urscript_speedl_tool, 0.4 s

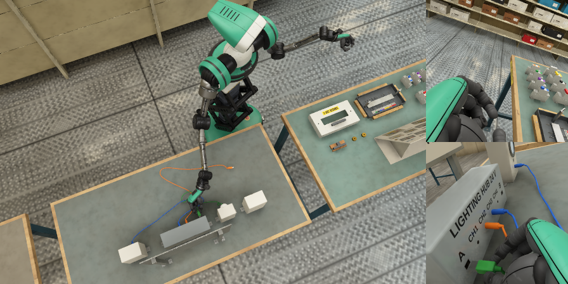R -101 1907 319, 26 63 -73, -94 -2 -35, 2, tips 16 35 124, 17 60 126, 7 45 63, -10 43 56, -22 42 51. L 850 1694 1293, 58 58 -57, -71 2 -70, 6, tips 18 -32 106, 18 -62 108, 6 -43 74, -10 -40 66, -22 -39 60. Base. Camera 1948, -1 93 37, 100 1 0

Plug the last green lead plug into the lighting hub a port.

speedl(in_tool([0.005, -0.001, 0.000, -0.01, 0.00, 0.01]), a=5) # right
rq_move(255) # right
set_thumb([0.000, 0.000, 0.000]) # right
set_index([0.000, 0.000, 0.000]) # right
set_middle([0.000, 0.000, 0.000]) # right
set_ring([0.000, 0.000, 0.000]) # right
set_little([0.000, 0.000, 0.000]) # right
speedl(in_tool([0.000, 0.000, 0.000, 0.00, 0.00, 0.00]), a=5) # left
rq_move(238) # left
set_thumb([0.000, 0.000, 0.000]) # left
set_index([0.000, 0.000, 0.000]) # left
set_middle([0.000, 0.000, 0.000]) # left
set_ring([0.000, 0.000, 0.000]) # left
set_little([0.000, 0.000, 0.000]) # left
set_base([0.000, 0.000, 0.000])
